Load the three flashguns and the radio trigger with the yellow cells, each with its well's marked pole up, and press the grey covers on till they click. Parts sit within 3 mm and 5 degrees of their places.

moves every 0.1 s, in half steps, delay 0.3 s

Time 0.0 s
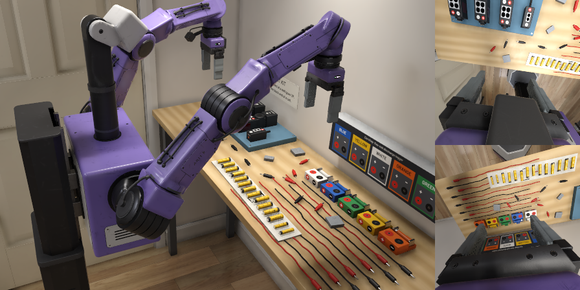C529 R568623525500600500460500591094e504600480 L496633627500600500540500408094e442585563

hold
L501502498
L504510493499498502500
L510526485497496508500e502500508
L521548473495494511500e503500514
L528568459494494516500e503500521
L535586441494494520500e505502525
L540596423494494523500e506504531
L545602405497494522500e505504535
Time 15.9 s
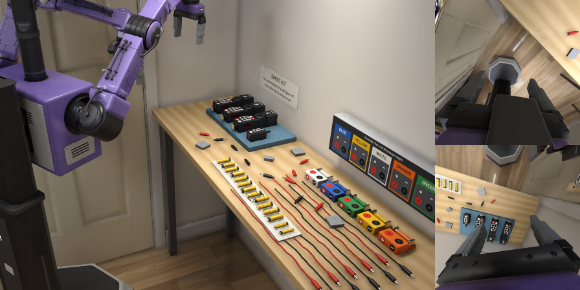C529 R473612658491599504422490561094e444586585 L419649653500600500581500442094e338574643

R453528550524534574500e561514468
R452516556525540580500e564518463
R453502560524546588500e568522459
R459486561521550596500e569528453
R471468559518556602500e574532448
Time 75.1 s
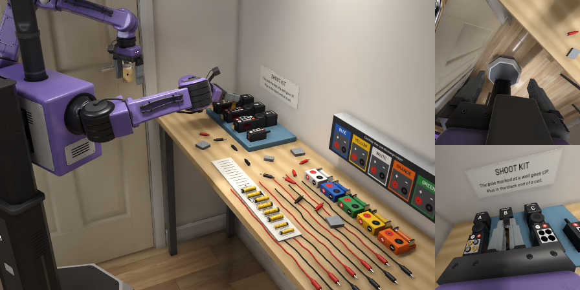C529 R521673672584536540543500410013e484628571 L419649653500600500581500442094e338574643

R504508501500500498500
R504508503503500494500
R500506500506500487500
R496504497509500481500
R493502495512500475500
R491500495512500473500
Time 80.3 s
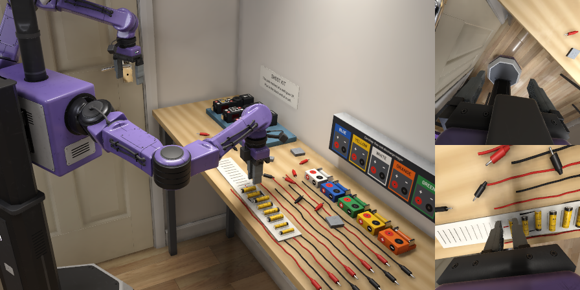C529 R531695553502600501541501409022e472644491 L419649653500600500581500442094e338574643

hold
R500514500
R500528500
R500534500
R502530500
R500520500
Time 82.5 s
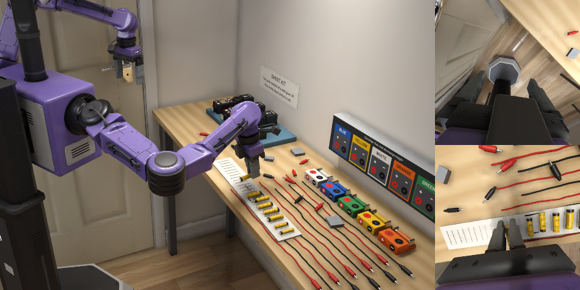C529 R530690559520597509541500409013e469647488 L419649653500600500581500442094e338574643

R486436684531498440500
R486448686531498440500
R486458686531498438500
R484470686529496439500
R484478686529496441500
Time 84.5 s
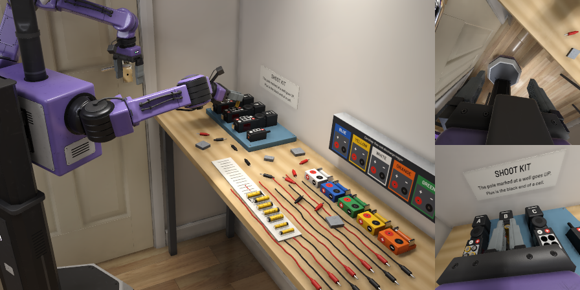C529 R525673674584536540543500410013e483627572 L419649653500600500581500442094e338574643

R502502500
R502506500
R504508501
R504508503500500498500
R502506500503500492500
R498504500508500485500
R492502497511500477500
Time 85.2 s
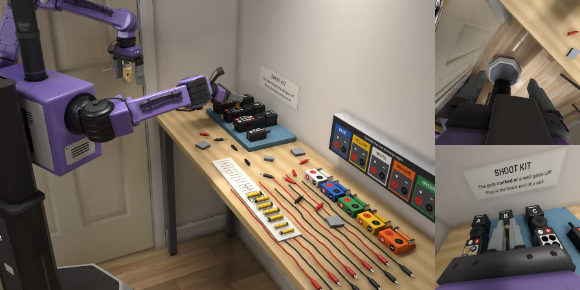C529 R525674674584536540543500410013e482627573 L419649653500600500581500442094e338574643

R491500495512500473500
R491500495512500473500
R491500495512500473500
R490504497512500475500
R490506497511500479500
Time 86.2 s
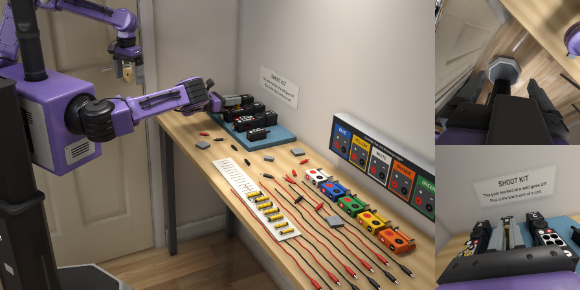C529 R523676673590507543543500410013e481630577 L419649653500600500581500442094e338574643

R498514500
R498514500503500496500
R498514498
R498514498
R498512500500500498510
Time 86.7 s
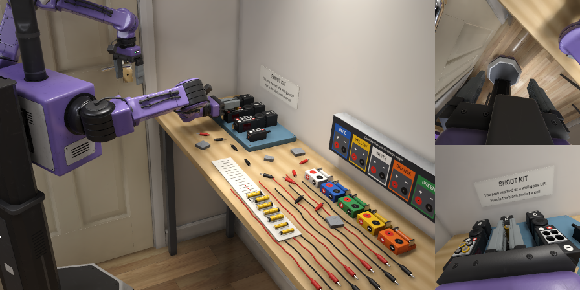C529 R522678673590501543543500410013e480632579 L419649653500600500581500442094e338574643

R500510500500500498509
hold
hold
hold
hold
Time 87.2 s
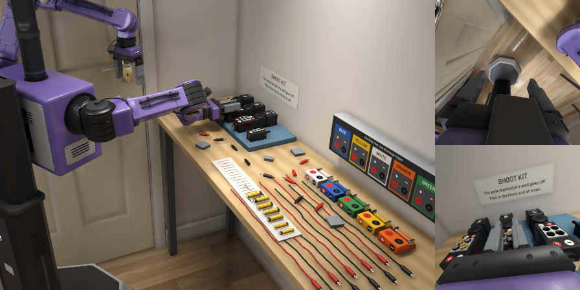C529 R522681673590500543543500410022e479634580 L419649653500600500581500442094e338574643

hold
hold
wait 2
R499496496500500502500
R498494488501500506500
R497490467510500516500
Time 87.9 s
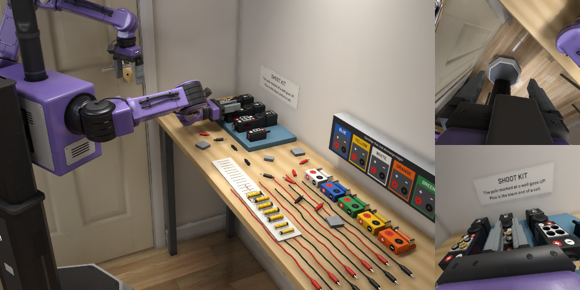C529 R522681673590500543543500410022e479634580 L419649653500600500581500442094e338574643

R496488443522502531500
R497486407539506552500
R493488376555512570500
R491490347567520584500
R488494331572528593500
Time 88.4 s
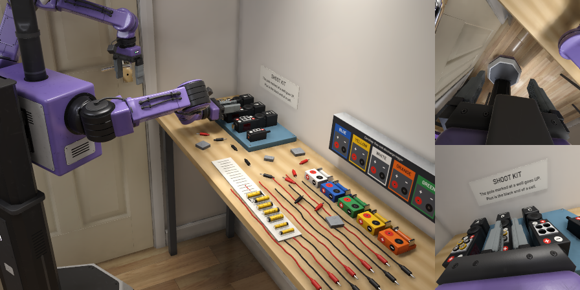C529 R521680667590506543542510410022e482632575 L419649654500600500581500442094e338574643

R487496322573538597500
R485498318573546597500
R483498318569556597500
R484500316565564594500
R484502316559572593500
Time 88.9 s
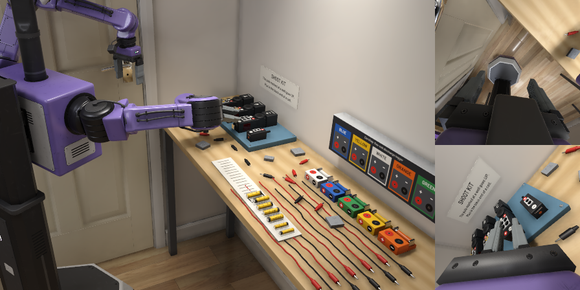C529 R520679637583539539506563423022e491631542 L419649653500600500581500442094e338574643

R484502316554578590500
R484506316548586588500
R482510316543592585500
R485520318535598582500
R491530321527602579500e415540419
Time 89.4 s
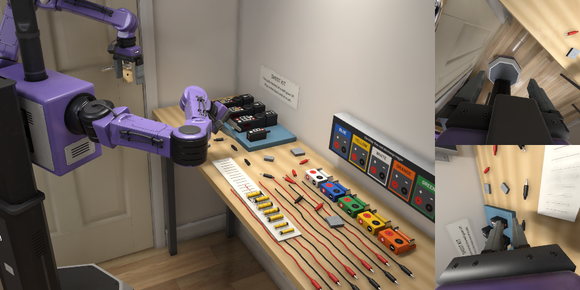C529 R517679602563572530436570467022e482636505 L419649653500600500581500442094e338574643

R502544327520606575500e428530439
R514552332512610572500e445520458
R528558344505612567500e467512475
R538558358499612561500e487502490
R539552384495602548500e504498503
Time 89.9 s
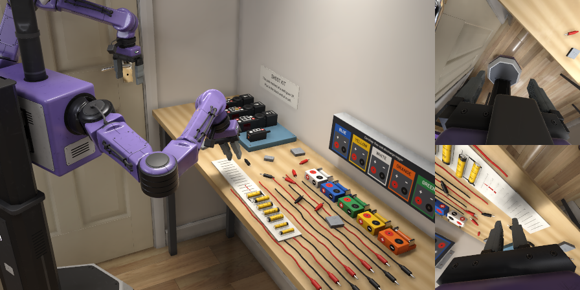C529 R516684567533593515410527533022e465645484 L419649653500600500581500442094e338574643

R535542410493588537500e513490508
R525528441493564523500e515494510
R515518464494542513500
hold
hold
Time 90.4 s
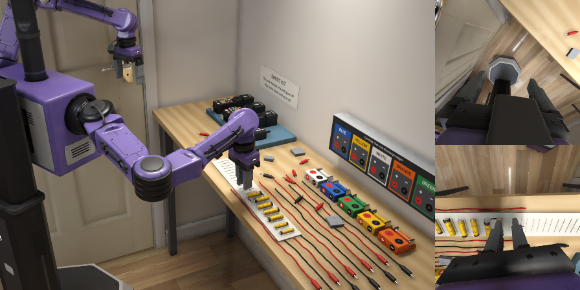C529 R522694543504600502447500585022e461646482 L419649653500600500581500442094e338574643

R501500496
hold
hold
hold
R500514500
R500528502
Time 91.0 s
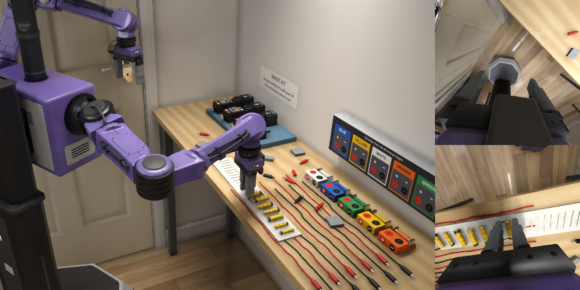C529 R524695540500600500459500591022e462646482 L419649653500600500581500442094e338574643

R500534502500500502500
R500530500
R500520500
R500510500500500500478
hold
hold
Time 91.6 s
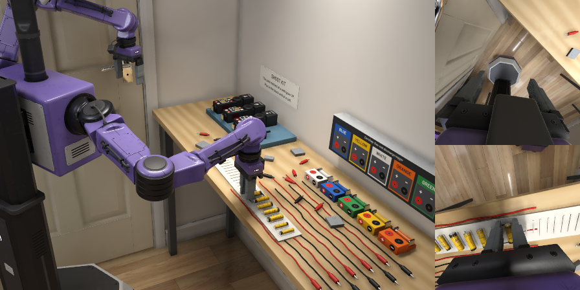C529 R524700540500600500459500591022e462647483 L419649653500600500581500442094e338574643

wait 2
R498496500
R498494500
R500488500
R500482500
R499476504500494500500
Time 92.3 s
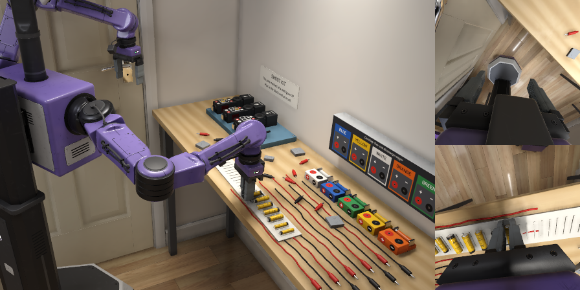C529 R524701540500600500459500591013e462647483 L419649653500600500581500442094e338574643

R495470507500488500500
R491468519500472500500
R488464531500458500500
R483464548500438500500
R479464566500424498500
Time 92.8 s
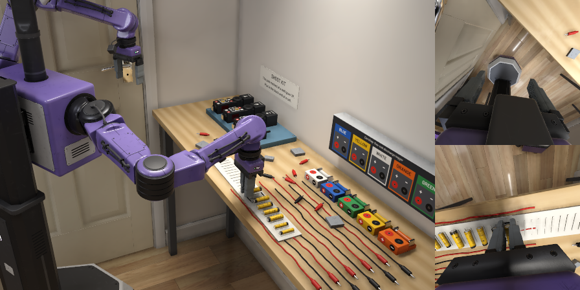C529 R523697540500600500456500590013e463646483 L419649653500600500581500442094e338574643

R474466583501412496500
R474468597501408492500
R475470608502406484500
R476472614505406477500
R479474620505406466500
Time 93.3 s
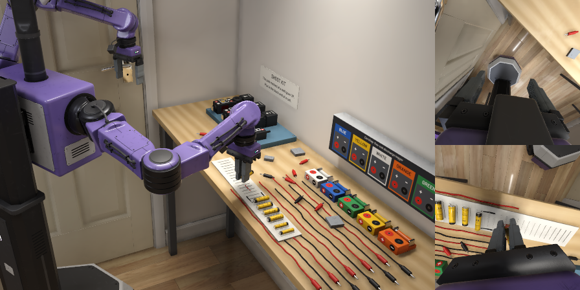C529 R520690551501600500421501561013e466644485 L419649653500600500581500442094e338574643

R484478627504406458500
R494480639503406452500
R503482648499408447500
R514482660494410445500
R521482669488412440500
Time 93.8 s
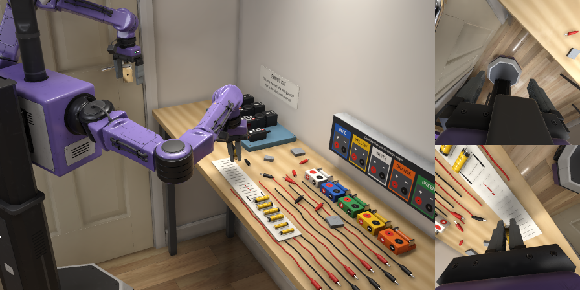C529 R516685574518598507402518502013e474641492 L419649653500600500581500442094e338574643

R522478675483414437500
R521476681479418434500e553468627
R516470684475420432500
R512468688469424431500
R503466690466428428500
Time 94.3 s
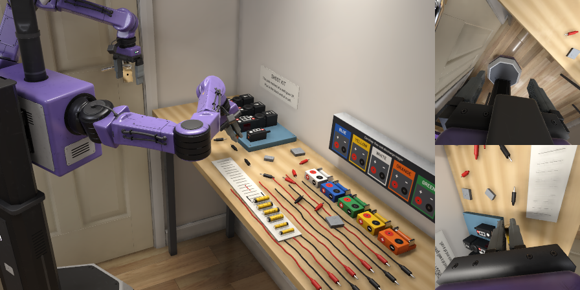C529 R519682606546587520431549446013e484634509 L419649653500600500581500442094e338574643

R497466691460432426500
R491468689456438423500
R488472682454442423500
R489478666452448425500
R491484646451454430500
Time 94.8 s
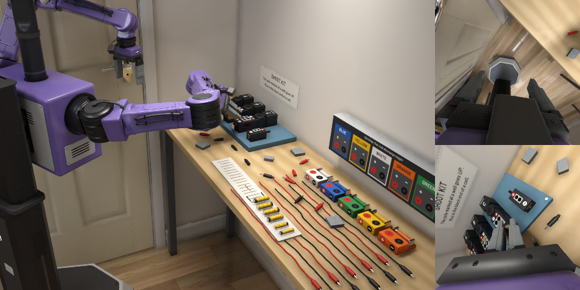C529 R521676642568566531491550414013e491628538 L419649653500600500581501442094e338574643

R496492613456464441500
R500498583462474452500
R503502551474484468500
R504502527485490480500
hold
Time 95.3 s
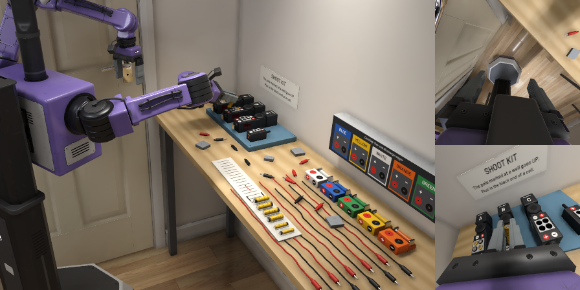C529 R519673671582542539537514408013e484624569 L419649654500600500581500442094e338574643

R504500503497498495500
hold
hold
hold
R500500500
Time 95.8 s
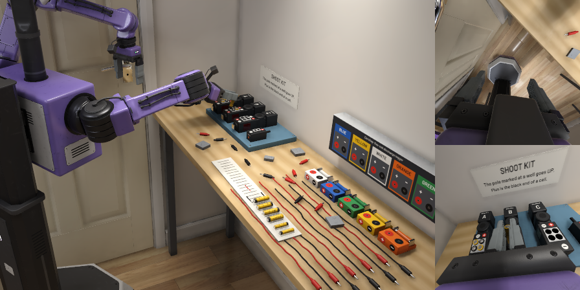C529 R519673676584536540543500410013e480624576 L419649653500600500581500442094e338574643

R500502500
R502506500
R504508503500500498500
R504508503503500494500
R500504500506500489500
R496502497509500481500
R493500495512500475500
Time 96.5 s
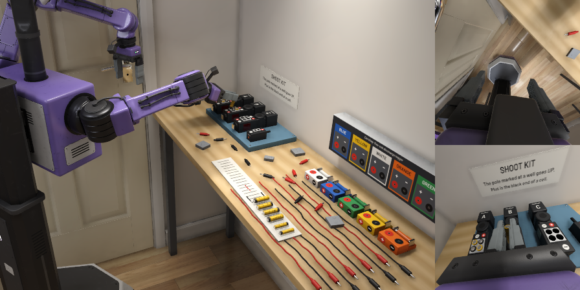C529 R520674676584535540543500410013e480625576 L419649653500600500581500442094e338574643

R491502495512500473500
R489502494512500473500
R489506494511500477500
R490508497511500479500
R490512497508500483500
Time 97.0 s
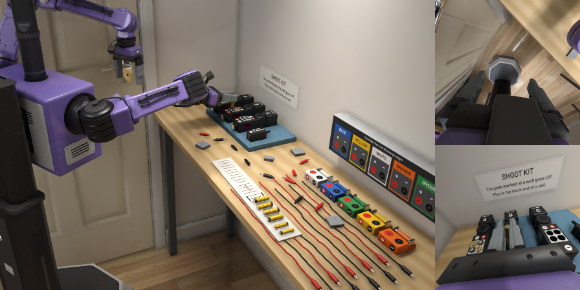C529 R519674676588521542543500410013e479626578 L418649653500600500581500442094e338574643

R492514497508500485500
R494510497506500487500
R494510497505500491500
R496514497
R498514498503500496500
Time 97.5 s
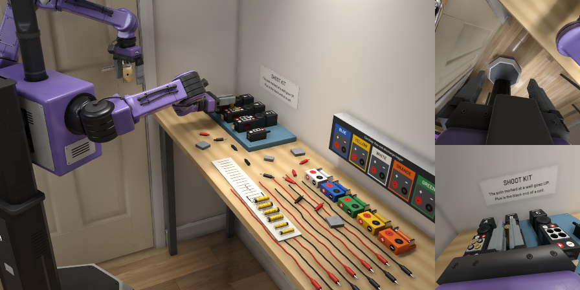C529 R517676675590506543543500410013e478627581 L419649654500600500581500442094e338574643

R498516500
R498514500501500496500
R498514500
R498514500
R500512500500500498510
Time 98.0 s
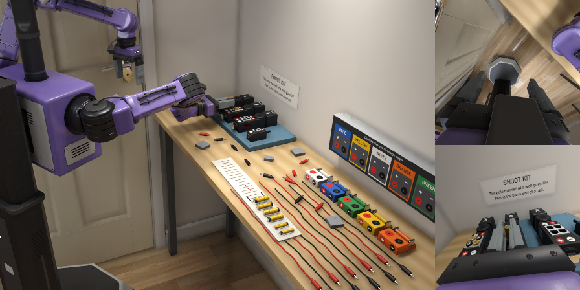C529 R517679675590502543543500410013e477630583 L419649653500600500581500442094e338574643

R500508498500500500509
hold
hold
R500500500
hold
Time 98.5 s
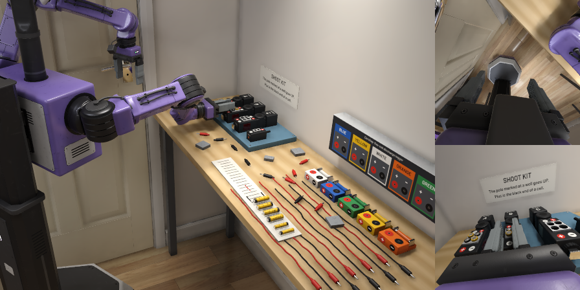C529 R516681675590500543543500410022e476631584 L419649653500600500581500442094e338574643

hold
hold
hold
hold
hold
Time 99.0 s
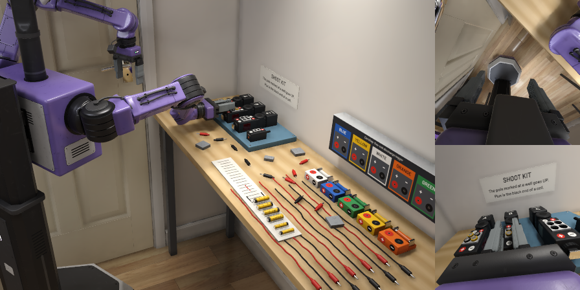C529 R516681675590500543543500410022e476631584 L419649653500600500581500442094e338574643

hold
R501496496
R502494488500500502500
R506490469497500510500
R510488443494502517500
R517486407488502527500
R523488378483500536500
R525492350479500546500
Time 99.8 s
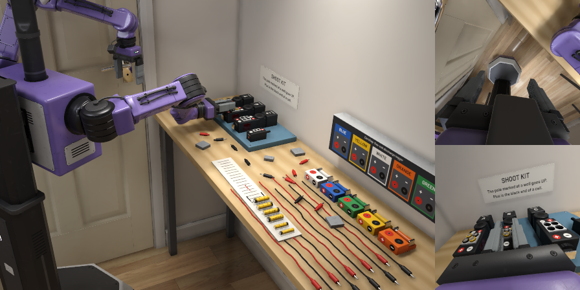C529 R517680672590503543543500410022e477630582 L419649654500600500581500442094e338574643

R526496332477500551500
R523498322476500553500
R524500320476502553500
R522502319476502555500
R522502319476502555500
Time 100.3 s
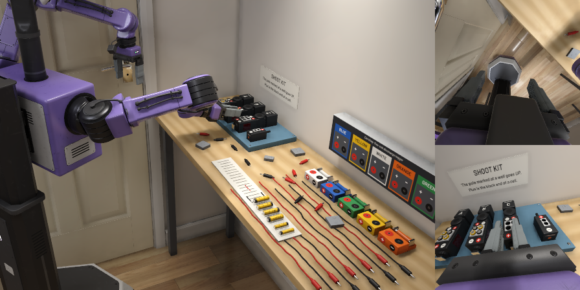C529 R522678647586531540543500410022e487621556 L419649653500600500581500442094e338574643

R520504319476500555500
R519504321476500555500
R519508321476498557500
R519514321476498557500e430608395
R520524319474498557500
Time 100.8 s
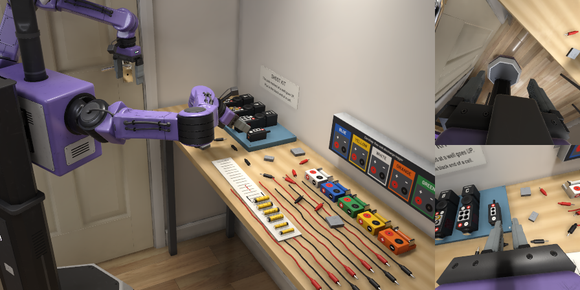C529 R527678611569565531541500409022e486628514 L419649653500600500581500442094e338574643

R522534315474500555500
R526544316474502555500
R530552318474502555500
R535558327474502555500
R537558342475502551500
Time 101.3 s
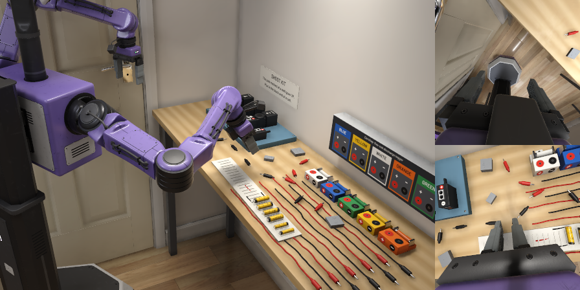C529 R531682576540590519542501409022e473648493 L419649653500600500581500442094e338574643

R535550368480502542500
R531540397483500532500
R524528431489500523500
R516518458
hold
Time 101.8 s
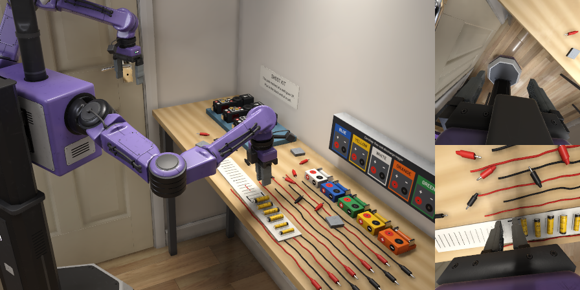C529 R538692546508600504541501409022e470649489 L419649653500600500581500442094e338574643

hold
R501500496
R500500498498500500500
hold
hold
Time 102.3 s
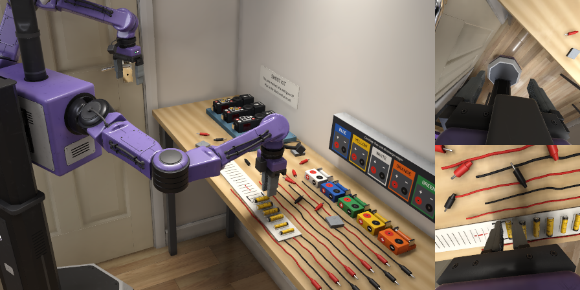C529 R540695539500600501541500409022e471647491 L419649653500600500581500442094e338574643

R500514500
R498528500
R498534500
R500530500
R500518500
R500510500500500500478
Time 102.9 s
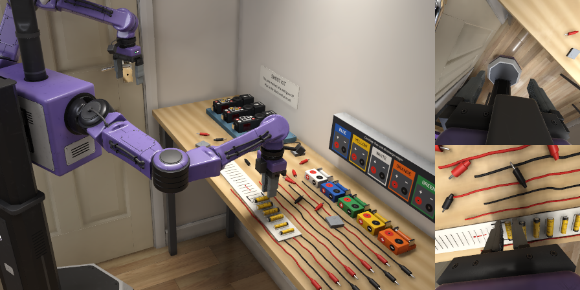C529 R540697539500600500541500409022e471647491 L419649653500600500581500442094e338574643

hold
hold
hold
R500500500
R500496500
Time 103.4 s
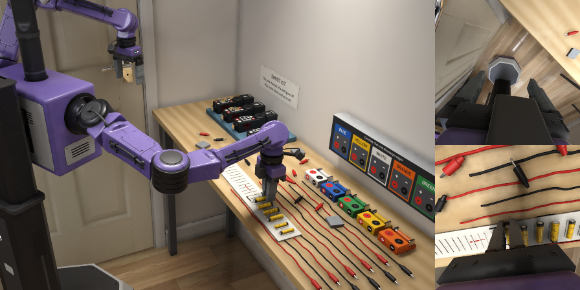C529 R540701539500600500541500409013e471647491 L419649653500600500581500442094e338574643

R500490500
R500480502
R497470506
R493462523
R490458545
R486454581
R486454615
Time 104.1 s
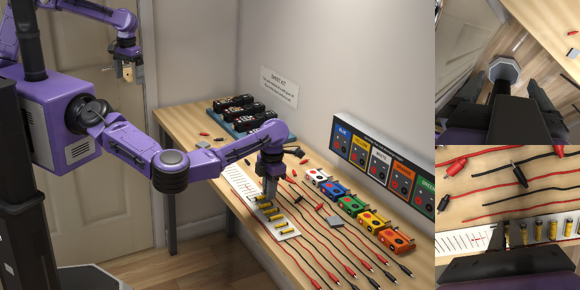C529 R540699539500600500541500409013e471647491 L419649653500600500581500442094e338574643

R487452646
R493452667
R497454677505500495500
R500456682508500485500
R500458684516500470500
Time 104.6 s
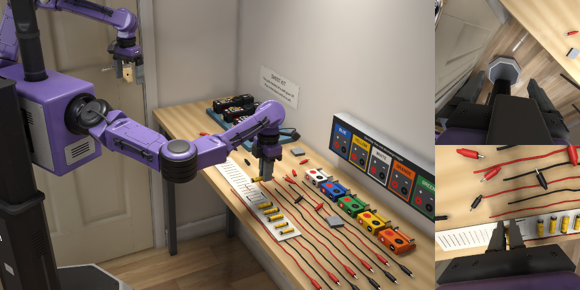C529 R538690555500600499541499409013e477641497 L419649653500600500581500442094e338574643

R500462686523498455500
R498464686528498443500
R496466685531498438500
R492468685533498436500e514484571
R490470684533498436500e513488579
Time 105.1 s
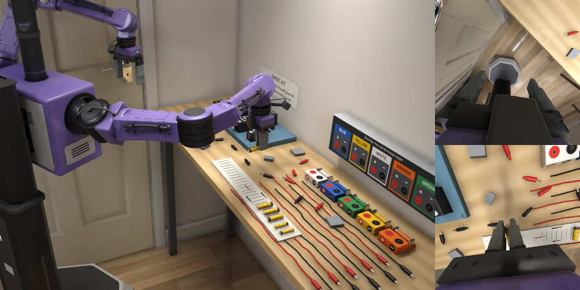C529 R538682589512599504541499409013e487628516 L419649653500600500581500442094e338574643

R486472684533496436500
R485472680534496434500
R482478671534496434500
R480482657534496434500
R480490626531496438500
